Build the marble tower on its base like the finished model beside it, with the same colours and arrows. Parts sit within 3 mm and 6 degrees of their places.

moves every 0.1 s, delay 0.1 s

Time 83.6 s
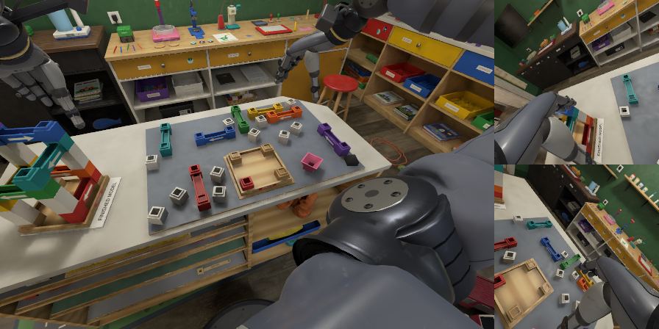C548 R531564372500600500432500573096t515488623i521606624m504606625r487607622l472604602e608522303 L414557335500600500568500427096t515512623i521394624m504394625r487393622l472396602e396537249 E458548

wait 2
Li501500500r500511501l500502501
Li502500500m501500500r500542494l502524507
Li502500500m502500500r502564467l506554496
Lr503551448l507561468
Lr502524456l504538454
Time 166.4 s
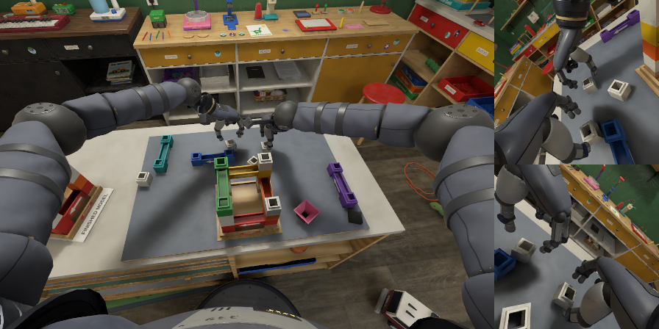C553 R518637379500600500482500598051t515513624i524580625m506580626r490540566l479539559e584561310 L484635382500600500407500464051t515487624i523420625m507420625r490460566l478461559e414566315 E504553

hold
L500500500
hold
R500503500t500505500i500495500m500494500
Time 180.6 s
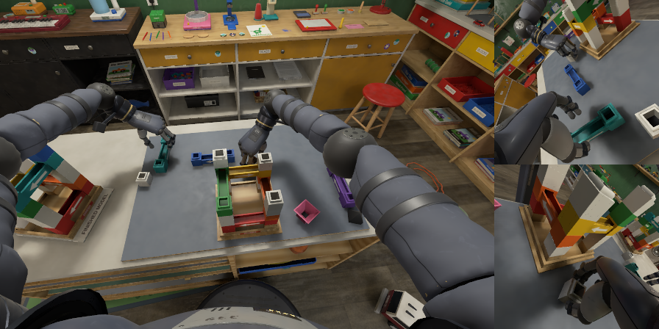C553 R506645360500600500431500428030t515524624i524569625m506569625r490540562l479539556e549575312 L422637372500600500400500495049t515485624i524422626m507421625r490460566l479461559e390567300 E504553

R500463501
R501448500500504500500m499489496r500501497l500501498e533470506
R501441499500509500500e536467505
R501439499500514501500e537467501
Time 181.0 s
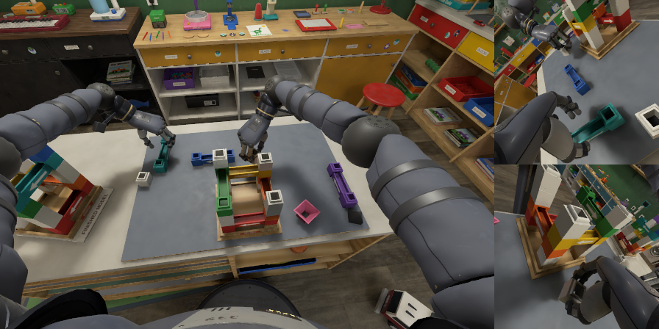C553 R506631360500600500429500429030t515524624i524569625m506569625r490540559l479540554e559567314 L422637372500600500400500495049t515485624i524422626m507421625r490460566l479461559e391567300 E504553

R501439498500518501500i498488497r500501498l500501498e536468499
R502440493499521501500e539469495
R504442486499521501500e541469490
R508451472499521501500r500502499l500501499 Le499499499
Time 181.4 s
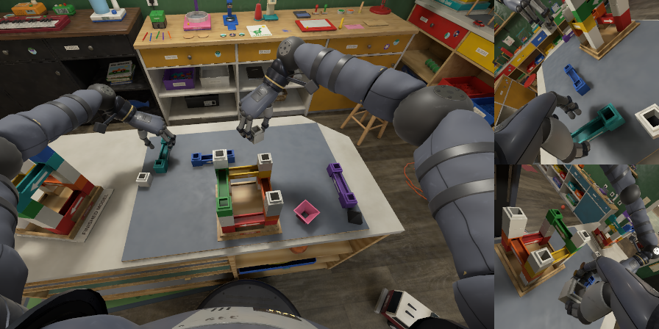C553 R506604358499600500413499450030t515524624i524569625m506569625r490542556l478541551e575553313 L422637372500600500400500495049t515485624i524422626m507421625r490460566l479461559e391567300 E504553

R511465459499520500500
R512487455500518500500
R511510459499515501500
R506522475499509501500
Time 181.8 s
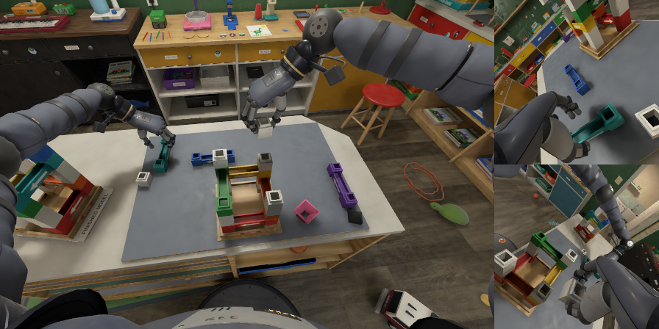C553 R511589343499600501402499478030t515524624i524569625m506569625r490543556l478542550e597542305 L422637372500600500400500495049t515485624i524422626m507421625r490460566l479461559e390567300 E504553

R502526490
R500518497499501500500
hold
hold
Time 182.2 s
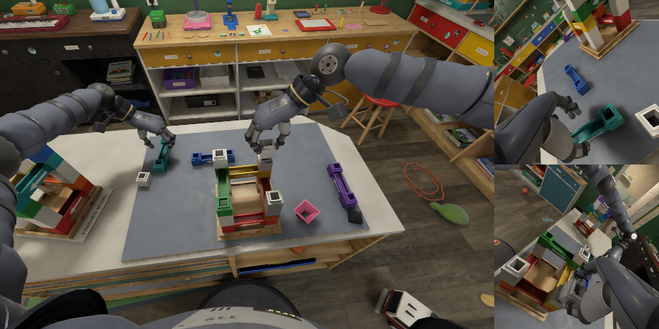C553 R513598336498600500401498487030t515524624i524569625m506569625r490543556l478542550e604546300 L422637372500600500400500495049t515485624i524422626m507421625r490460566l479461559e390567300 E504553

hold
R499504500 L500513500t500496500i500505500m499505500
R498508500 L500526500500499500500t500495500i500506500
R498509500 L500525500t500495500m500505500
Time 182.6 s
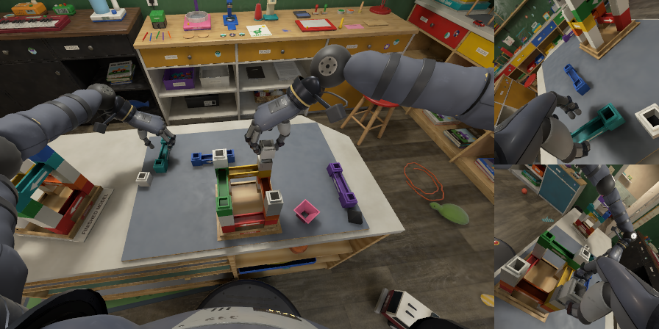C553 R512599336498600500401498487030t515524624i524569625m506569625r490544556l478542550e604546301 L422639372500600500400500495047t515484624i524423626m507422625r490460566l479461559e391568300 E504553

R499508500 L500516500t500496500i500506500m500505500
R500507500e500500500 L500507500t500496500i500506500m500505500
R501506500 Lt500496500i500506500m500505500
R500504500 Lt500496500i500506500m500505500
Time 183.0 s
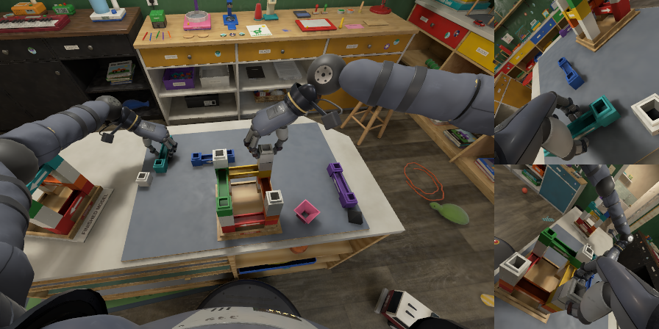C553 R512602336498600500401498487030t515524624i524569625m506569625r490543556l478542550e603547301 L422647372500600500400500494034t515479624i524431626m506429625r490460566l479461559e393572301 E504553

Lt500496500i500506500m500505500
Lt500496500i500506500m500505500
Lt500501500i500501500m500505500
Lt500498499i499503499m500501499
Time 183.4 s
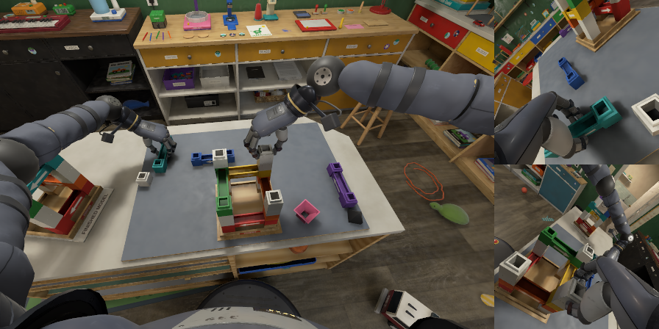C553 R512603336498600500401498487030t515524624i524569625m506569625r490544556l478542550e603547301 L422646372500600500400500494026t515476625i524436626m506435626r490460566l479461559e393572301 E504553

Lt501488497i499507498m500504498r500499499l500500499
Lt502478494i498511496m500507496r500500497l500500497
Lt503473492i498513496m499511496l501500497
Lr500500497
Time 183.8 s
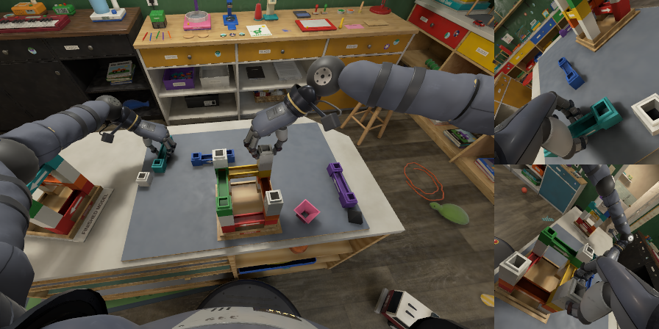C553 R512603336498600500401498487030t515524624i524569625m506569625r490544556l478542550e603547301 L422646372500600500400500494023t515475624i524437626m507436625r490460564l479461558e393572301 E504553

Lr500500497l501499497
Li498514495
Lt503476492r500500497
Rt501518496i499491498m500492498 L501497500m500511495r500499497l500500498
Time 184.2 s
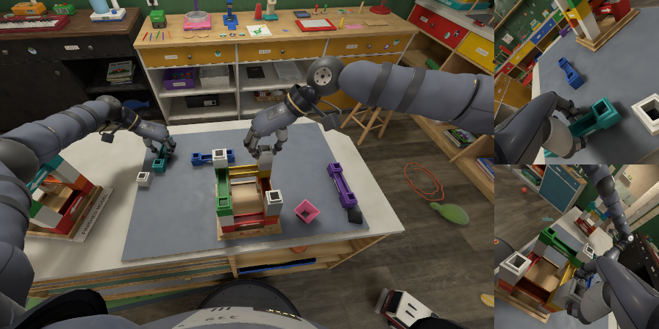C553 R512603336498600500401498487030t515524624i524569625m506569625r490544556l478542550e603547301 L422646372500600500400500494023t515474624i524437626m506437625r490460561l479460554e393572301 E504553

R501502500t500506499i500497499m500497499 L501482500
R501501500t500499500i500501500m500501500 L500464500e489479497
Rt500498500i500502500m500502500 L499450500500498500500r500499498l500499498e485472493
R501500499t500497500i500503500m500503500 L500442500500494500500e483472490
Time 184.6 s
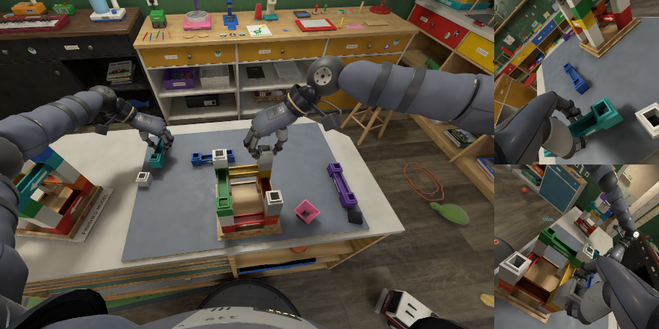C553 R512603336498600500401498487033t515522624i524570625m506570625r490543556l478542550e603547301 L422636372500600500400500494022t515474624i524438626m506437625r490459558l479460553e391568300 E504553

Rt500496500i500504500m500504500 L500440499500488500500e480473484
R500496500t500494500i500507500m500507500r500498504l501498504 L502440498500483500500r499499499l500499499e480473481
R500488500m500505500l500499503 L508443493499480499500e480475479
R501479500r500498507l501498506 L515447487500478499500e481477476
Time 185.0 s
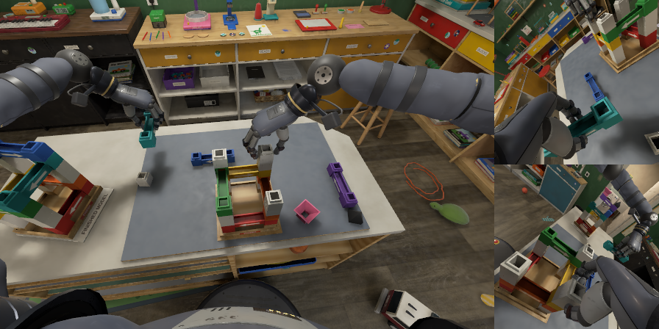C553 R512602336498600500401498487044t514517624i524576625m506576625r490542558l478541552e603547301 L423609371500600501403500474022t515474624i524438626m506437625r490458556l478459551e382555293 E504553

R504470502r500499504l500499502 L525457478500477500500
R510464506l501498503 L534468470500476500500
R525472516r500500502l501499503 L541480466500476499500
R539487525e510497492 L544490463499477499500
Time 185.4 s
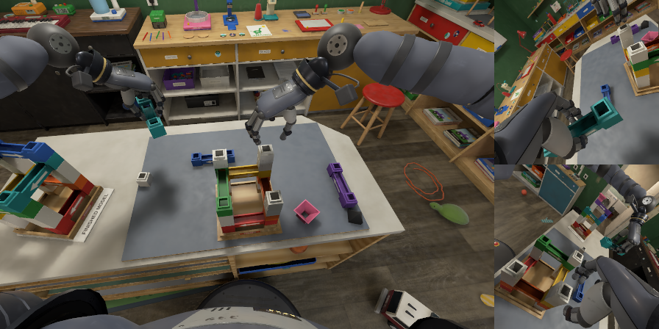C553 R516589339498600500401498487048t514515624i524578625m506578625r490541563l478539556e604543300 L435592361499600501419500442022t515474624i524438626m506437625r490458556l478458551e375547282 E504553

R546503529r500500502 L546495462499477499500
R548514528500500499500r500500502l500500501 L546496462499477499500
R548524521 L545496462499477499500e510485513
R547528514500501499500r500499501 L544495462500477500500
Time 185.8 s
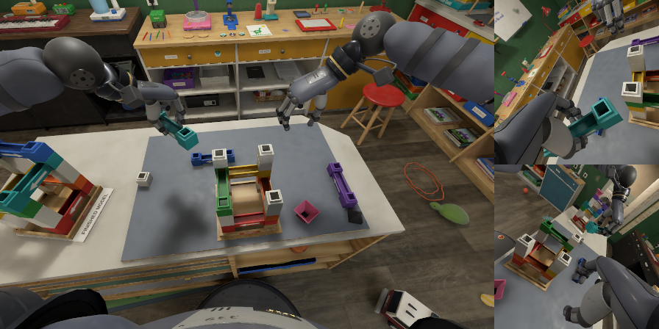C553 R536591351499600500401499487048t514515624i524578625m506578625r490541565l479538559e609544297 L455590344500600501443501418022t515474624i524438626m506437625r490458556l478458551e373543279 E504553

R546533504l500501501 L545495462500477500500
R545536496e520513481 L545496463500476499500
R542539488 L545496463499476499500
R538539483 L545496463499476500500
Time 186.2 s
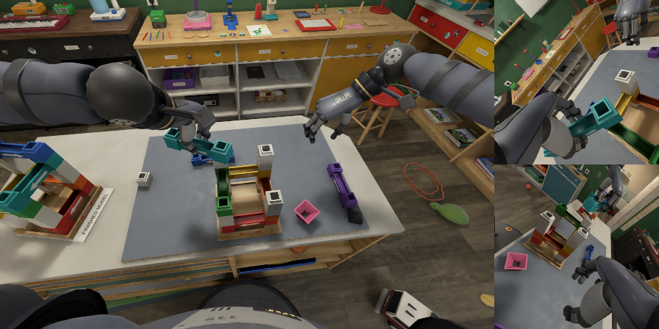C553 R556606351499600500401499488048t514515624i524578625m506578625r490540566l479539560e616552291 L474588328500600501476501403022t515474624i524438626m506437625r490458556l478458551e384535293 E504553

R536540481500501499500 L545498462500477500500e581471543
R536540481 L544502462500479500500
R531538482 L540511466499483500500
R525535486e508510486 L533521472499488500500
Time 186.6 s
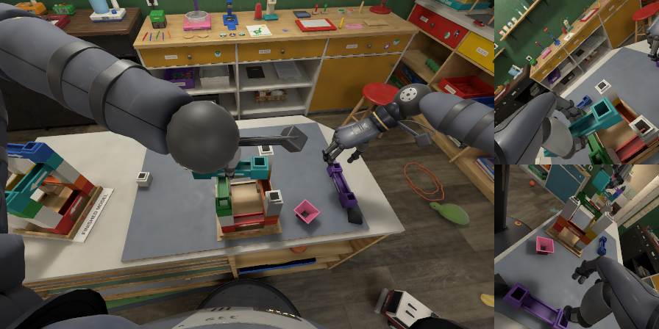C553 R572624343500600500401500489048t515515624i524578625m506578625r490540566l479539560e624559280 L494588312499600502508502400022t515474624i524438626m506437625r490458556l478458551e417523312 E504553

R517531491e504508492 L520526483
R510525495e501509496 L508526493500498500500
R503513497e500505499 L501516498
R500503499
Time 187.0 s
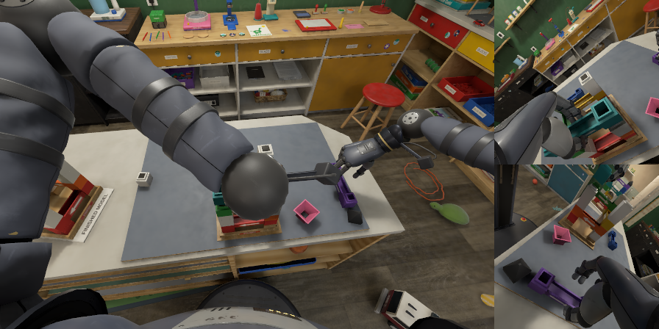C553 R579637340500600500401500489048t515515624i524578625m506578625r490540566l479539560e627563276 L501599305499600501516502401022t515474624i524438626m506437625r490458556l478458551e440527318 E504553

hold
hold
L500504500499499499500
L500509500499498499500
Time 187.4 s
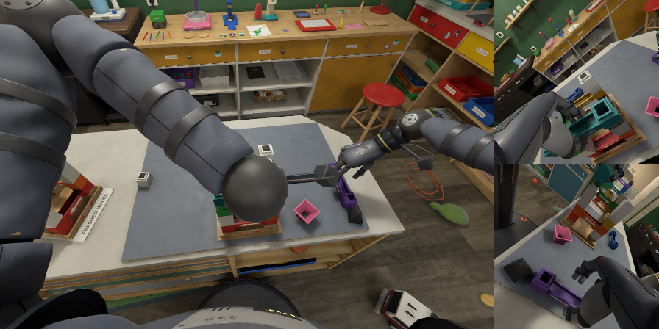C553 R579637340500600500401500489048t515515624i524578625m506578625r490540566l479539560e627563276 L502599305499600501516501401022t515474624i524438626m506437625r490458556l478458551e440528318 E504553

L499509500
L500508500
L500508500
L500507500
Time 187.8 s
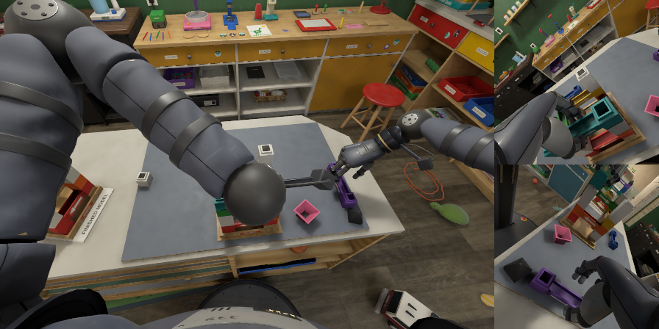C553 R579637340500600500401500489048t515515624i524578625m506578625r490540566l479539560e627563276 L502603305500600500518500402022t515474624i524438626m506437625r490458556l478458551e441530319 E504553

hold
Lt504475493m499510496r500499500
L500502500
hold
Lt503481495i498510497m500507497
Lt501493499i499503499m500503499
L500501500t500501500i500499500m500499500
Lt500502500i500498500m500498500
L500500500t500503500i500497500m500497500
